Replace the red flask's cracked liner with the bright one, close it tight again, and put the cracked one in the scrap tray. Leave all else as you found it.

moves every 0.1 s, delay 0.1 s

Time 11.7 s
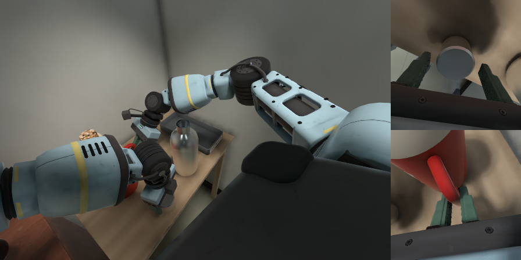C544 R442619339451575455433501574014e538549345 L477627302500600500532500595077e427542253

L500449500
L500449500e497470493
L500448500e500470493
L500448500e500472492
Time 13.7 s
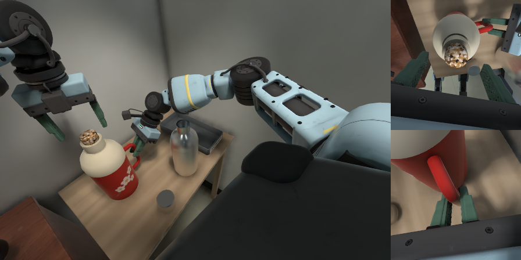C544 R442619339451575455433501574014e538549345 L432569320501600500586500551083e418523244

hold
L500501500500500500493
L500507500
L500514500500500500476
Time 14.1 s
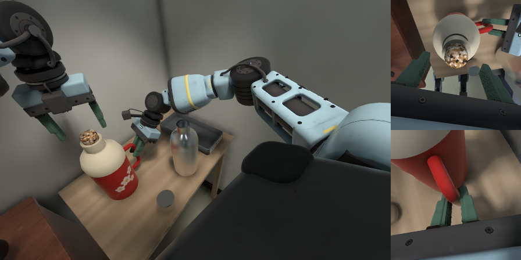C544 R442619339451575455433501574014e538549345 L432569320500600500586500551076e418523244

L500517500
L500516500
L500509500
hold
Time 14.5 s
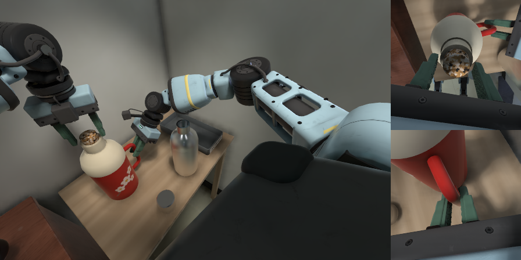C544 R442619339451575455433501574014e538549345 L432576320500600500586500551055e416526244

hold
L500500500500500500474
hold
hold
hold
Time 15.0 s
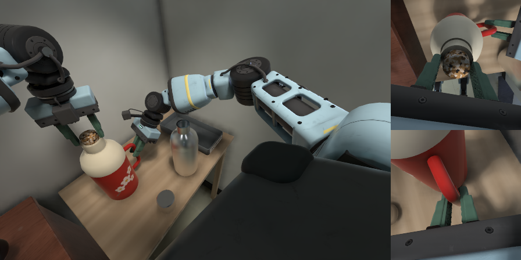C544 R442619339451575455433501574014e538549345 L431576320500600500586500551040e416526244

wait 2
R500501500 L500499500
R500503500 L500497500
L500493500
R500504500 L500488500e503491499
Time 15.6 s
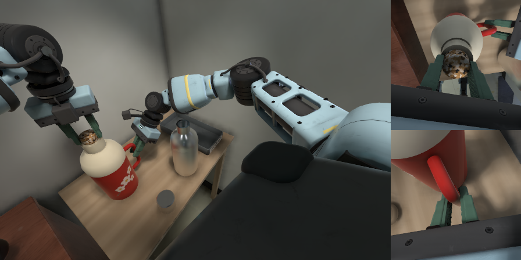C544 R442619339451575455433501574014e538549345 L431576320500600500586500551038e416526244

L501479500e506485499
R500503500 L503471497500498500500e504484496
R500501500 L514478483500491500500e492484488
R500500500 L525489468500483500500
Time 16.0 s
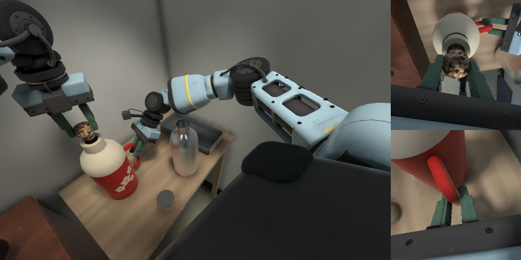C544 R442619339451575455433501574014e538549345 L432567319500600500585500552038e418521244

L532498460500479500500
L534505458500478500500
L533515460500479500500
L530524463499480499500e490495487
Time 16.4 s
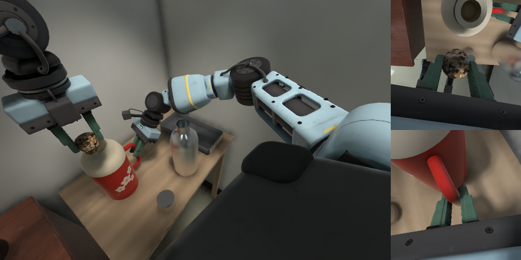C544 R442619339451575455433501574014e538549345 L445565304499600501567500574038e410515234

L524536470499484499500
L517545479499488499500
R500500500 L511551488500493499500
L505553494500497500500
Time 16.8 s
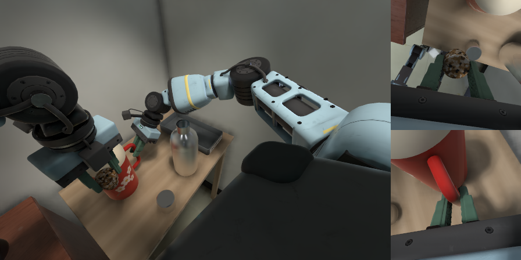C544 R442619339451575455433501574014e538549345 L455580290500600500547500588038e406516232

L502554497e499523509
L501554499
L500554500
L500554501
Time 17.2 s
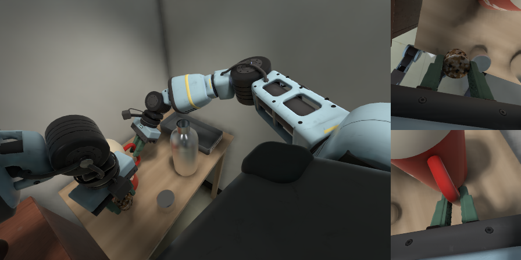C544 R442619338451575455433501574014e538549345 L457603289500600500545501589038e406527235

L500552500
L500551499e504527507
L500540500
L500528500
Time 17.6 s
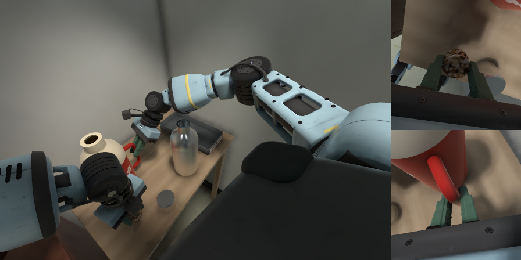C544 R442619339451575455433501574014e538549345 L457627289500600500545500589038e407541239

L500519500
L500514500501500500519
L500508500
hold
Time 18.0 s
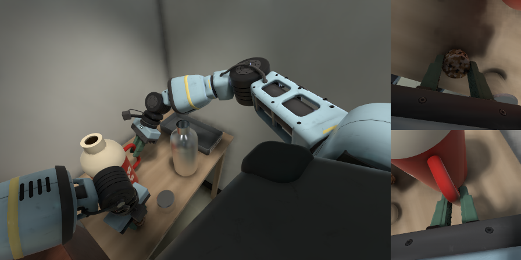C544 R442620339451575455433501574014e538549345 L456638289500600500545500589044e408547241

hold
hold
hold
L500488500
